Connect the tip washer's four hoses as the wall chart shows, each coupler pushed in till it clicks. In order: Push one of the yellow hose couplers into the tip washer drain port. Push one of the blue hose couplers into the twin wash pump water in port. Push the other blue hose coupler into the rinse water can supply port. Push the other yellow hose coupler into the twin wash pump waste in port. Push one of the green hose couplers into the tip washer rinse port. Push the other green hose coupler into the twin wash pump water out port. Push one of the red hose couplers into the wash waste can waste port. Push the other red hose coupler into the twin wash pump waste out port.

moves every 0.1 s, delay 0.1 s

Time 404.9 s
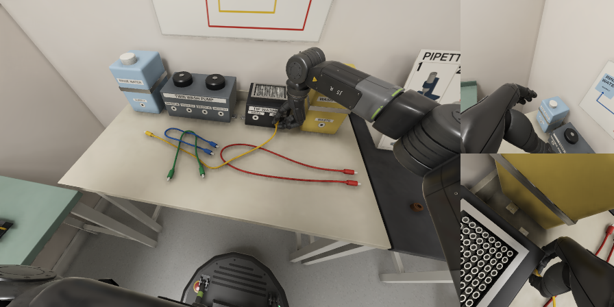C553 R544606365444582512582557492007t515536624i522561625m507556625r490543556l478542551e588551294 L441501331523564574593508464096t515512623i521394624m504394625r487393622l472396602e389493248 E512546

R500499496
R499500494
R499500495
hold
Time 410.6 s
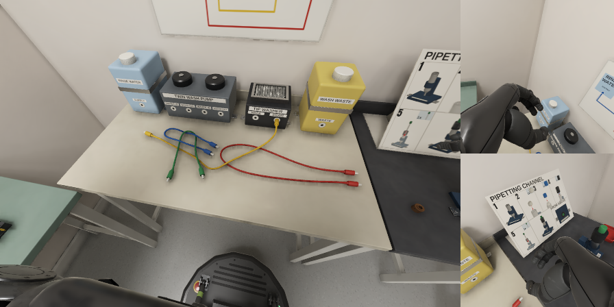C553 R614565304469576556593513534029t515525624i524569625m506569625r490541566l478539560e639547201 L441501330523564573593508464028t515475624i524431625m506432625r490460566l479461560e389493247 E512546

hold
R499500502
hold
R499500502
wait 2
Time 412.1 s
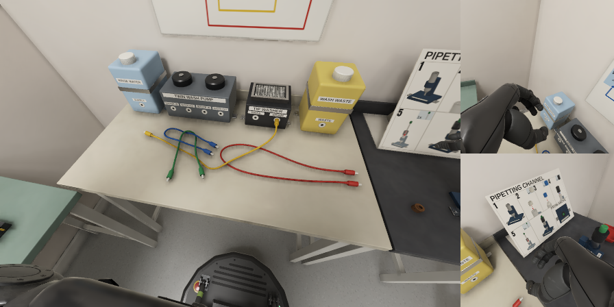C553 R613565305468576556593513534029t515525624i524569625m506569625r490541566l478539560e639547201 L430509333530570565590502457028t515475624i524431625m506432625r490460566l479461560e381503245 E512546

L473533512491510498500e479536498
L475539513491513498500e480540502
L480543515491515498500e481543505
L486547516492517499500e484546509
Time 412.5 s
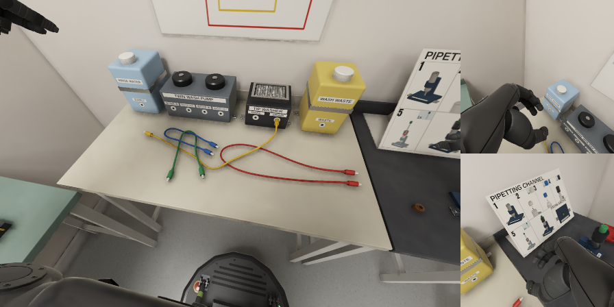C553 R613565305468576556593513534029t515525624i524569625m506569625r490541566l478539560e639547201 L421524337542576550582493443028t515475624i524431625m506432625r490460566l479461560e373518245 E512546

L493551517492520500500e487549514
L503554519493523501500e491549519
L514555520494526502500e495546523
L525556520496528503500e499545528
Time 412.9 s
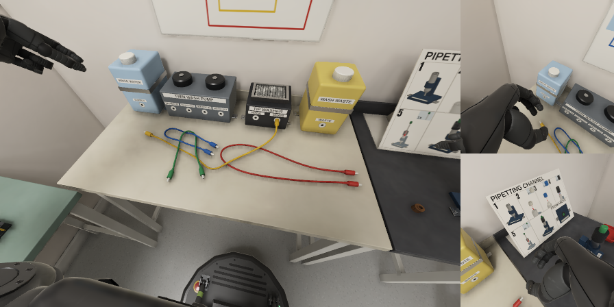C553 R613565305469577556593513534029t515525624i524569625m506569625r490541566l478539560e639547201 L421544343553580528562487422028t515475624i524431625m506432625r490460566l479461560e369537252 E512546

L534554519498530504500e504544532
Re500500501 L541552518499531505500e509541536
L547548516501532507500e514534539
L552544515503533510500e517529541
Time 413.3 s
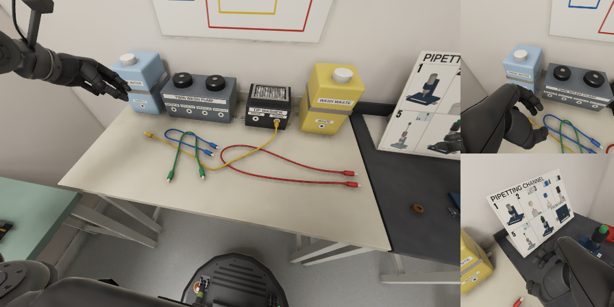C553 R613565305469577556593513534029t515525624i524569625m506569625r490541566l478539560e639547201 L436565349554584504526488404028t515475624i524431625m506432625r490460566l479461560e372553265 E512546

L554541512504533511500e520523540
L554536508505531511500e521518537
L552532505506530511500e522512535
L551528502507530512500e523508534
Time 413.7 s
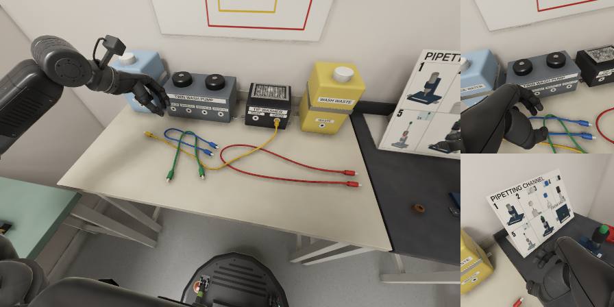C553 R613565305469577556593513534029t515525624i524569625m506569625r490541566l478539560e639547201 L456580352540591489485495401028t515475624i524431625m506432625r490460566l479461560e380560280 E512546

L546523501508527512500e523504531
L542519499508525511500e522502528
L537516498507522510500e520500524
L530513498507519508500e518499520
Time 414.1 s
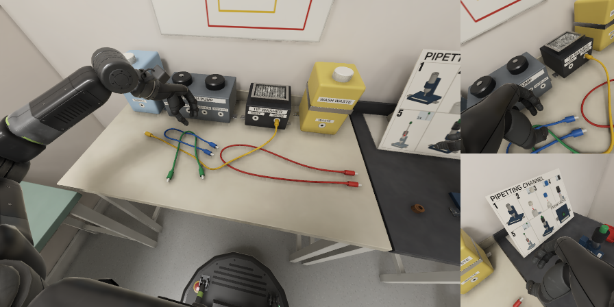C553 R613565305469577556593513534029t515525624i524569625m506569625r490541566l478539560e639547201 L472588352521597488453499412028t515475624i524431625m506432625r490460566l479461560e388561291 E512546

L524510498506515507500e514497515
L517508498504512505500e511497512
L511504498503508504500e507497508
L505502499
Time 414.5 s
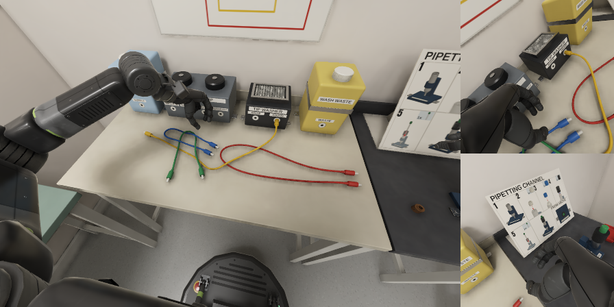C553 R613565305468577556593513534029t515525624i524569625m506569625r490541566l478539560e639547201 L479592352511599491438500421028t515475624i524431625m506432625r490460566l479461560e393560296 E512546

hold
L500499499
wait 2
L499499500
hold
L499503500
L499510499
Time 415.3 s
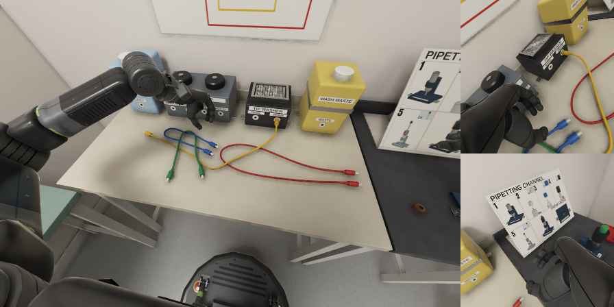C553 R613565305468577556593513534029t515525624i524569625m506569625r490541566l478539560e639547201 L480592352511599491438500422028t515475624i524431625m506432625r490460566l479461560e393560297 E512546

L499519499500501500500
L499524499
L499524499
L499519500
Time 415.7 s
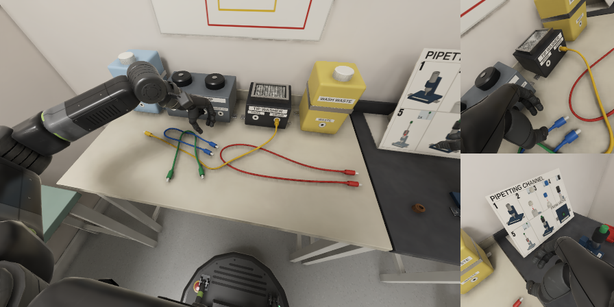C553 R613565305468577556593513534029t515525624i524569625m506569625r490541566l478539560e639547201 L480599352511599491437500422028t515475624i524431625m506432625r490460566l479461560e393563296 E512546

L499513500
hold
hold
hold
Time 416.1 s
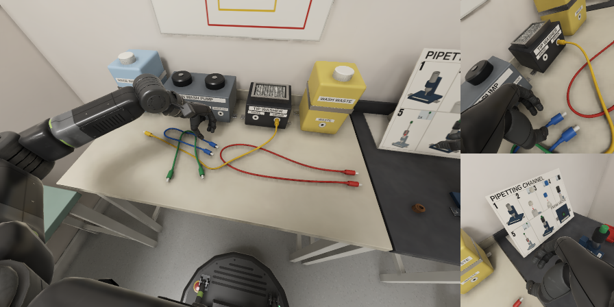C553 R613565305468577556593513534029t515525624i524569625m506569625r490541566l478539560e639547201 L479604352511599491437500422028t515475624i524431625m506432625r490460566l479461560e393565295 E512546

hold
hold
hold
L499498499
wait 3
L502504499501499501500
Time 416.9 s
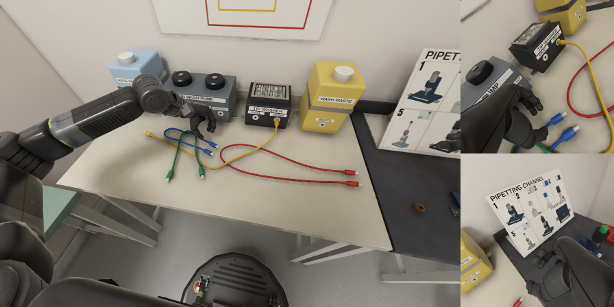C553 R613565305468577556593513534029t515525624i524569625m506569625r490541566l478539560e639547201 L479604352511599491437500422028t515475624i524431625m506432625r490460566l479461560e393564295 E512546

L506510498502498502500
L509516496503497503500
L508518496503496503500
L506518497
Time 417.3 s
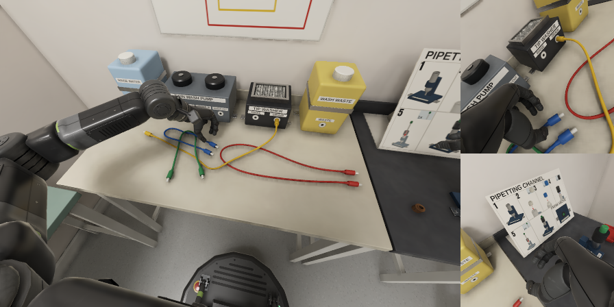C553 R613565305468577556593513534029t515525624i524569625m506569625r490541566l478539560e639547201 L482609351508600495440500420028t515475624i524431625m506432625r490460566l479461560e394567296 E512546

L503516498
L501512499
L500509498
L500505499
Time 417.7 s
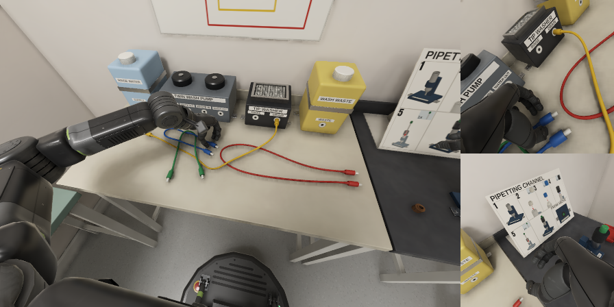C553 R613565305468577556593513534029t515525624i524569625m506569625r490541566l478539560e639547201 L483614351507600495441501419028t515475624i524431625m506432625r490460566l479461560e395569296 E512546

Lm500499500
hold
Lm501498501
hold
Lt500495500i500504500m500503501
Lm500504501
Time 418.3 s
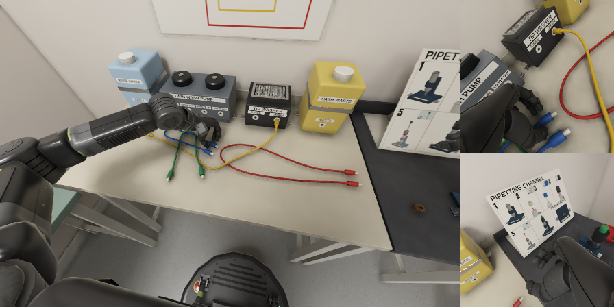C553 R613565305468577556593513534029t515525624i524569625m506569625r490541566l478539560e639547201 L483614351507600496441501419027t515474624i524432625m506432625r490460566l479461560e395569296 E512546

Lt500495500i500504500
Lt500496500i500505500m500505500
Lt500496500m500505500
Lt500496500i500505500m500505500
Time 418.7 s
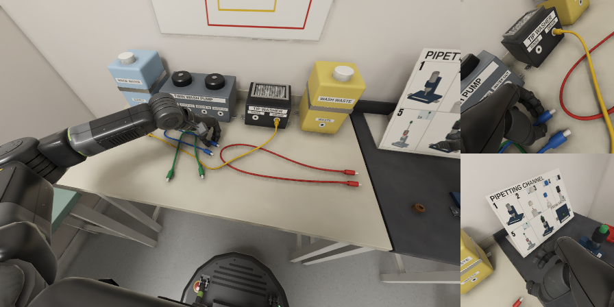C553 R613565305468577556593513534029t515525624i524569625m506569625r490541566l478539560e639547201 L483614351507600496441501419016t515469624i524438625m506438625r490460566l479461560e395569296 E512546

Lt500495500i500505500m500504500
Lt500500499i500500499m500504501
Li500499500m500504501
Lt500501500m500504501
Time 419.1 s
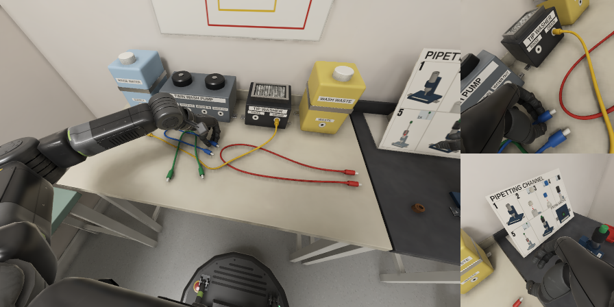C553 R613565305468577556593513534029t515525624i524569625m506569625r490541566l478539560e639547201 L483614351507600496441501419012t515468624i524439625m506443625r490460566l479461560e395569296 E512546

Lm500499500
Lt501489497i499505498m500503498r500500499l500500499
Lt502479492i498510496m499508495r500500497l500500497
Lt503472489i498513495m499512494
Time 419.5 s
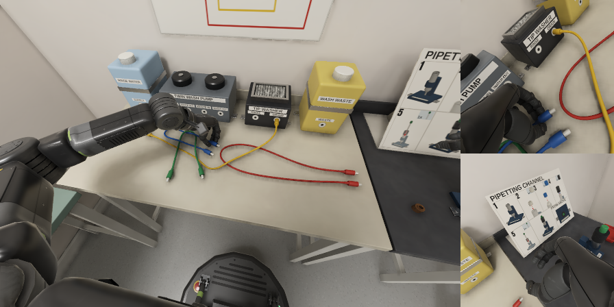C553 R613565305468577556593513534029t515525624i524569625m506569625r490541566l478539560e639547201 L483614351507600496441501419009t515466624i523439625m506444624r490460565l479461559e395569296 E512546

Lt503474489i498513495m499512494r500500497l501500497
Lr500500497l501500498
Lr500500497l501500498
Lr500500497l500500498
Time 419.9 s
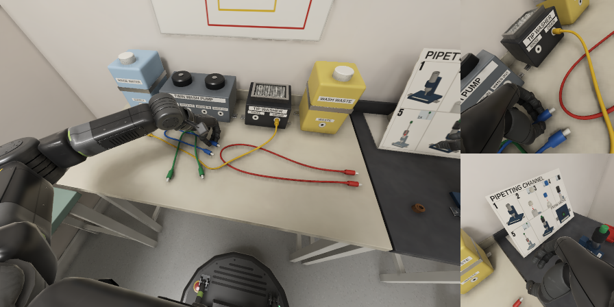C553 R613565305468577556593513534029t515525624i524569625m506569625r490541566l478539560e639547201 L483614351507600496441501419008t515465623i524439625m506445624r490460561l479460555e395569296 E512546

hold
L498500499i498514495r500500497l500500498
L498492499500497500500
L497483499500493499500
L493477500501486498500t503478491i498512496m499511495r500499498l500499498
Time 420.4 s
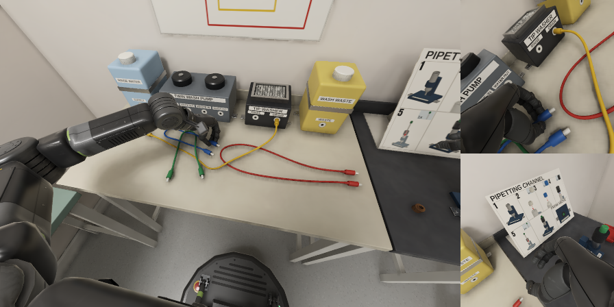C553 R613565305468577556593513534029t515525624i524569625m506569625r490541566l478539560e639547201 L483612350508600496444501417008t515465623i524439625m506445624r491460558l479460553e395569296 E512546

L488478501502479496500t502482494i498510497m499509497e494492496
L483481501501474495500e491493493
L480483501500472494500m499510496r499498499l500499499e491494493
L477487501499472494500t503481493
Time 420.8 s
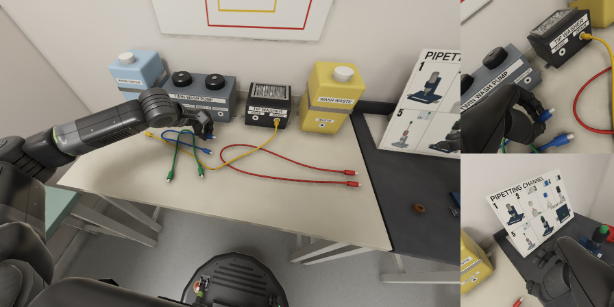C553 R613565305468577556593513534029t515525624i524569625m506569625r490541566l478539560e639547201 L478605351514599500473504404008t514465624i523440625m506445625r490459556l478459551e392566294 E512546

L475490502498472494500
L474493503497472493500
L473495503496472493500
L473497502495472493500
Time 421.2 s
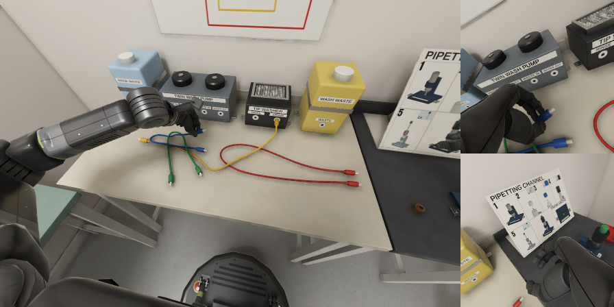C553 R613565305468577556593513534029t515525624i524569625m506569625r490541566l478539560e639547201 L468602352522597504510502400008t514465624i523440625m506445625r490458556l478459551e389566291 E512546

L473498502493472492500
L473500502492473492500
L474501503491474492500
L473501503490474492500
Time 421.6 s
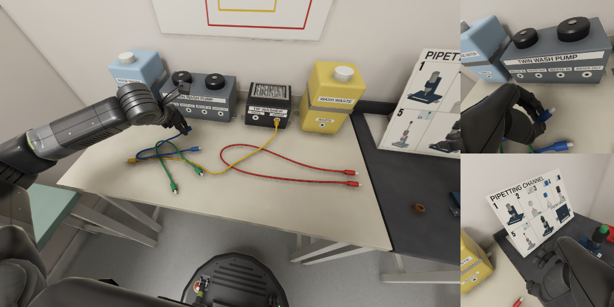C553 R613565305468577556593513534029t515525624i524569625m506569625r490541566l478539560e639547201 L458601353531595504544490411008t514465624i523440625m506445625r490458556l478459551e387565288 E512546

L474501503489474492500e496495497
L473501503488474492500
L474501503487475492500
L474501503486476492500
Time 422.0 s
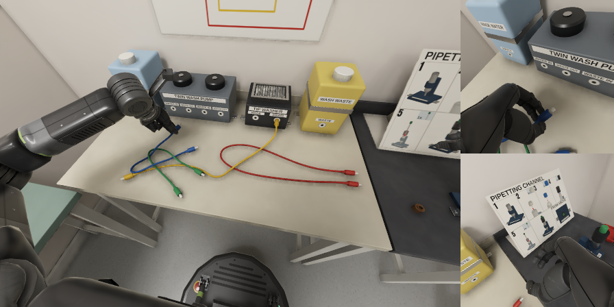C553 R613565305469577556593513534029t515525624i524569625m506569625r490541566l478539560e639547201 L449602354541591502569471434008t514465624i523440625m506445625r490458556l478459551e386564287 E512546

L474501504486477492500
L475501506484477492500
L477501509483477493500
L482502514482478493500
